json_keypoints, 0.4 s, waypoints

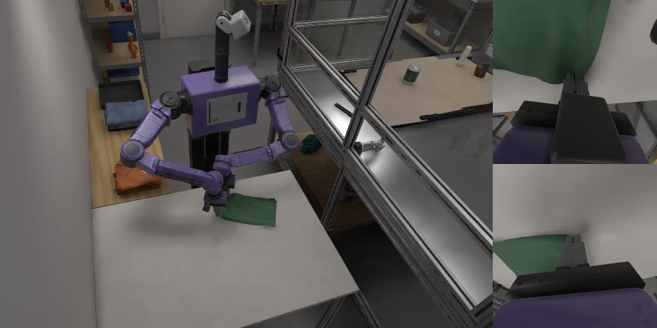R 447 -155 37, 9 13 -99, -54 -83 -16, 2. L 342 -75 15, 5 9 -99, -51 -85 -11, 6. Base. Camera 1357 -528 1329, -63 34 -70, 41 91 7
{"right": {"points": [436.5, -170.4, 155.2, 452.9, -145.6, 38.4, 440.9, -164.2, 34.9]}, "left": {"points": [335.9, -86.2, 134.5, 335.4, -86.4, 13.8, 348.8, -64.1, 16.6]}, "base": [0.0, 0.0, 0.000]}

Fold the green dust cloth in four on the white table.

{"right": {"points": [436.5, -170.4, 155.1, 453.7, -144.4, 38.5, 440.1, -165.3, 34.6]}, "left": {"points": [337.2, -82.9, 141.5, 336.6, -84.4, 20.8, 349.4, -63.1, 23.1]}}
